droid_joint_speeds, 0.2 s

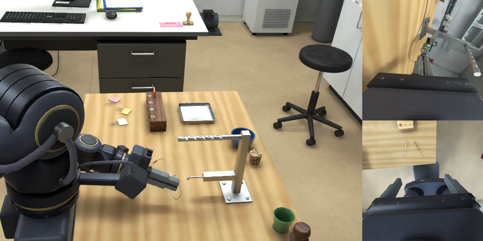R joints -62 30 -23 66 -4 99 41, 374 43 318, 0 0 -100, 0 -100 0, 110. L joints 88 60 73 97 10 8 -172, 572 453 62, 93 -24 -29, 33 15 93, 4. Torso joints 475. Camera 450 -271 742, 15 82 -56, 99 -14 6

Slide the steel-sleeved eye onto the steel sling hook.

[0.00, 0.01, 0.00, -0.05, 0.00, 0.05, 0.00, 0.00, 0.05, 0.30, 0.22, -0.03, -0.47, 0.00, -0.07, 1.00, -0.014]
